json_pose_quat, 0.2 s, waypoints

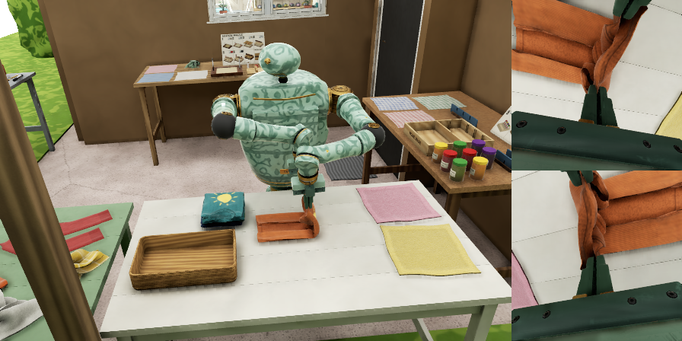R 368 42 938, 16 6 -99, -1 -100 -6, 2. L 483 34 938, -15 5 -99, 0 100 5, 3. Base. Camera 1651 -194 1736, -88 3 -48, 7 100 -5
{"right": {"position": [0.368, 0.042, 0.938], "rotation": [0.032, -0.996, 0.005, -0.079], "gripper": 0.002}, "left": {"position": [0.483, 0.034, 0.938], "rotation": [0.076, 0.001, -0.997, -0.026], "gripper": 0.003}, "base": [0.000, 0.000, 0.000]}

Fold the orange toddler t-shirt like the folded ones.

{"right": {"position": [0.368, 0.042, 0.937], "gripper": 0.005}, "left": {"gripper": 0.002}, "base": [-0.001, -0.042, 0.002]}
